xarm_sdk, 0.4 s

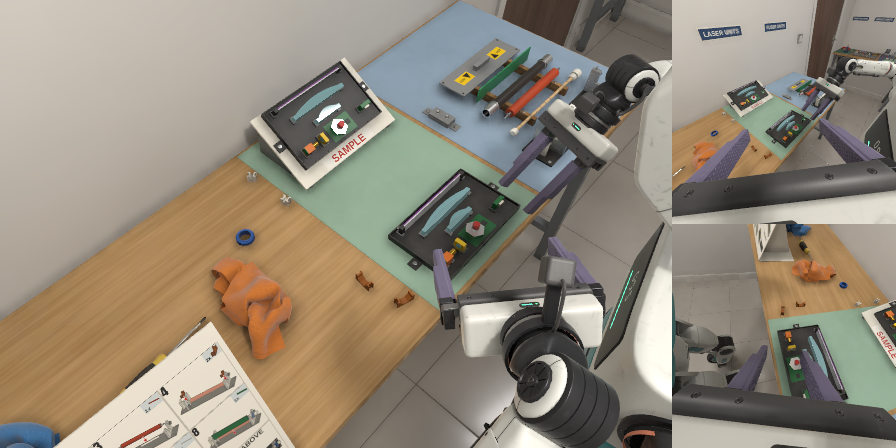R 344 -228 177, 32 54 -78, 87 -50 1, 61. L 307 75 391, 44 -75 -50, -82 -56 13, 128. Base. Camera 259 492 963, 34 -49 -80, -84 -54 -2
right.set_servo_cartesian([343.9, -228.2, 177.0, 179.2, -39.1, 60.5])
right.set_gripper_position(404)
left.set_servo_cartesian([306.5, 75.4, 390.5, 165.1, -59.1, -42.7])
left.set_gripper_position(850)
base.move(0.0, 0.0, 0.0)

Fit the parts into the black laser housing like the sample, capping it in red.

right.set_servo_cartesian([321.1, -228.7, 169.9, 179.6, -39.1, 60.5])
right.set_gripper_position(623)
left.set_servo_cartesian([306.4, 75.2, 390.7, 165.2, -59.1, -42.7])
base.move(0.0, 0.1, 0.0)
